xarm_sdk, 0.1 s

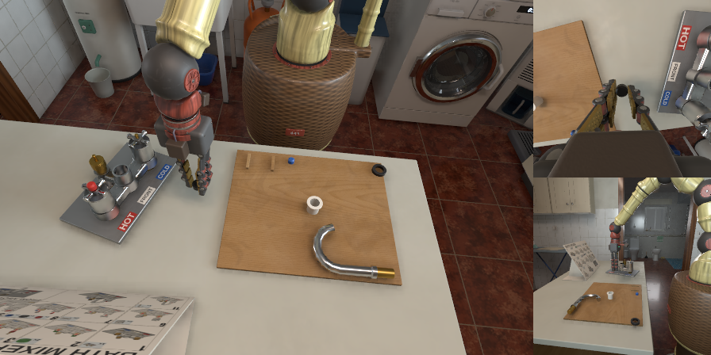R 537 -238 106, 0 2 -100, -19 -98 -2, 22. Camera 952 -96 686, -60 1 -80, -5 100 5
arm.set_servo_cartesian([537.4, -238.1, 105.9, -179.0, 0.4, -11.1])
arm.set_gripper_position(138)

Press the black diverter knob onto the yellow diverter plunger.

arm.set_servo_cartesian([524.7, -302.7, 120.1, -179.7, 0.6, -11.2])
arm.set_gripper_position(68)
